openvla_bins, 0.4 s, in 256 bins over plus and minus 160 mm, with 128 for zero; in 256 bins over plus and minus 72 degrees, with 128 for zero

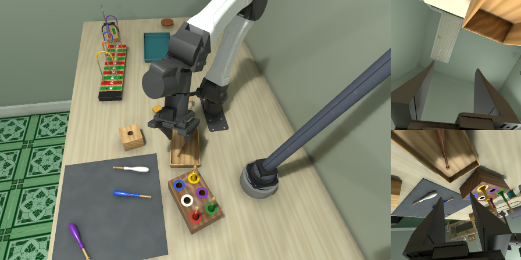R -44 22 656, -12 91 41, 93 24 -26, 49. L -101 356 362, -98 18 10, 11 87 -48, 75. Camera 634, 6 -60 -80

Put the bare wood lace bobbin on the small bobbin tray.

129 114 109 117 123 138 178 128 128 128 128 128 128 255
